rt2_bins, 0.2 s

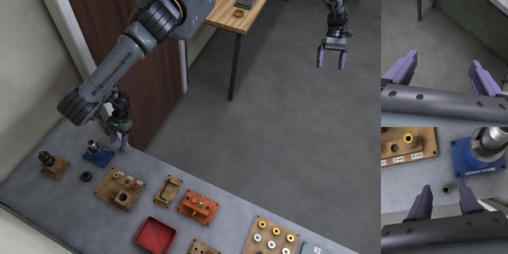R -116 -439 935, -1 -45 -89, -100 1 0, 47. L 605 286 1063, 25 -70 -67, -90 -43 12, 94. Base. Camera 485 -853 2018, -27 48 -83, 89 45 -3

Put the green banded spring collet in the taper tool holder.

0 128 128 128 128 127 128 128 128 128 128 128 128 128 0 128 128 128
